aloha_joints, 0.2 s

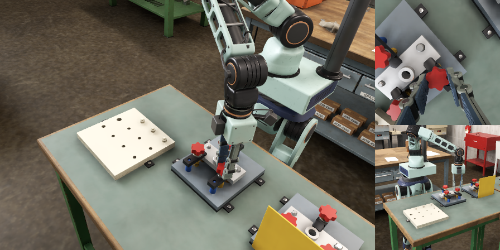R joints 33 54 71 114 -61 61 -86, 451 143 967, 0 0 -100, 46 89 0, 34. Torso joints 424. Base. Camera 907 434 1543, -55 -53 -65, -73 68 7
[0.577, 0.951, 1.240, 1.984, -1.069, 1.073, -1.494, 0.25, 0.424, 0.000, 0.000, 0.000]

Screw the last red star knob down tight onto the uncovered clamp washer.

[0.535, 0.872, 1.156, 1.980, -0.987, 1.001, -1.033, 0.18, 0.424, 0.000, 0.000, 0.000]
